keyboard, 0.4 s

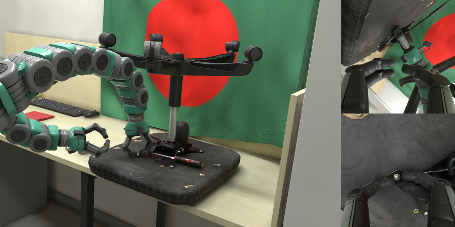R -87 520 1354, 11 99 8, 89 -14 42, 14, tips 0 -16 129, 12 15 131, -12 14 130. L -193 434 1261, 89 13 44, -27 -63 73, 12, tips 0 15 129, 12 -14 130, -12 -14 130. Camera 591, 2 25 97, 100 -7 0

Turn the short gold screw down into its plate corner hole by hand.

R> d2 w4 k6 q50 l4
